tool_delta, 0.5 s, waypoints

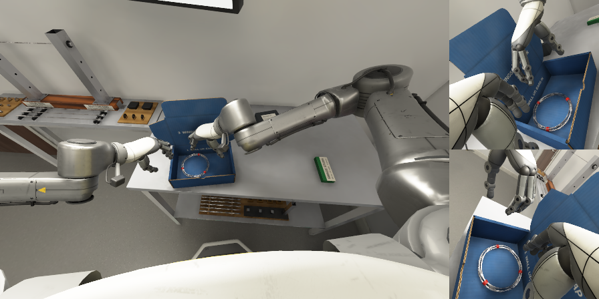R -68 488 357, 0 100 0, -91 0 41, 104, tips 9 -10 133, 24 111 135, 6 112 135, -11 113 131. L -224 481 303, 12 99 12, -58 17 -80, 48, tips 13 -18 134, 25 -83 135, 7 -83 135, -11 -84 132. Base. Head -6 53. Camera 1398, 0 80 60, 100 0 0

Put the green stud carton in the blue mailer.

R458404504500500491475t503516501i500490500m500485500r500484500 L501499500500500500499t500500500i500501500m500500500r500500500 B500500500
